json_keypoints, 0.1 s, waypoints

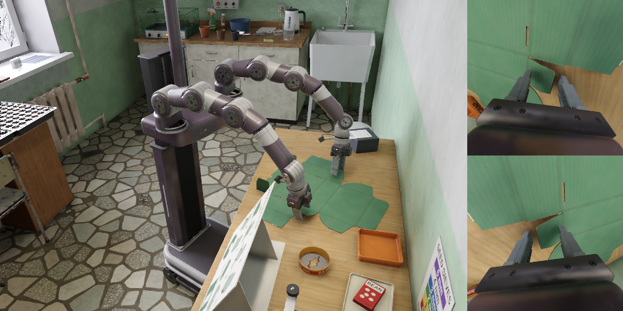R 599 -78 31, 7 28 -96, -2 96 28, 55. L 600 247 30, 8 -28 -96, 3 96 -28, 55. Base. Camera 1059 -1065 947, -53 67 -52, 80 60 -5
{"right": {"points": [590.1, -112.5, 145.4, 599.3, -114.2, 20.1, 598.0, -42.7, 41.2]}, "left": {"points": [590.4, 280.8, 144.5, 601.5, 283.1, 19.4, 599.4, 211.5, 40.1]}, "base": [0.0, 0.0, 0.000]}

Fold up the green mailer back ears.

{"right": {"points": [587.9, -102.9, 150.0, 597.3, -103.1, 24.6, 596.1, -31.8, 46.7]}, "left": {"points": [591.6, 270.9, 149.1, 603.6, 272.0, 24.0, 601.3, 200.6, 45.4]}, "base": [0.7, -0.4, 0.000]}
